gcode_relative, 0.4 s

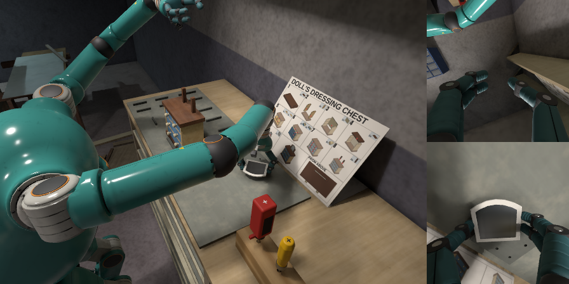R 656 -99 42, -1 1 -100, -71 71 1, 77, tips 0 -49 145, 12 45 147, -12 46 147. L 523 109 534, 17 -98 0, 93 17 32, 34, tips 0 26 146, 12 -25 147, -12 -25 147. Base. Camera 199 -667 689, 36 71 -60, 89 -45 0

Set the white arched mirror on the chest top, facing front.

T1 G91 G1 X0.1 Y0.0 Z23.7 A0.0 B0.0 C0.0 S62.3
T2 G91 G1 X0.0 Y0.0 Z0.0 A0.0 B0.0 C0.0 S34.4
